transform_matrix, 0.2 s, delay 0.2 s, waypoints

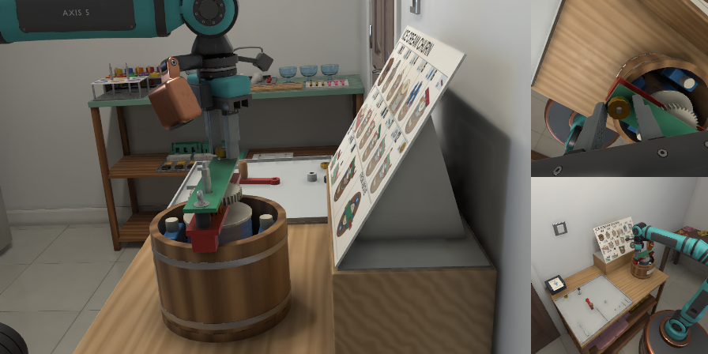R 515 191 1030, 0 0 -100, 89 -46 0, 35. Camera 930 -628 1284, -37 87 -32, 93 37 -7
matrix: 0.463 0.886 -0.004 0.515 0.886 -0.463 0.002 0.191 0.000 -0.005 -1.000 1.030; gripper: 0.035

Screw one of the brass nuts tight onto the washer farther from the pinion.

matrix: -0.520 0.854 0.000 0.514 0.854 0.520 0.006 0.192 0.005 0.003 -1.000 1.031
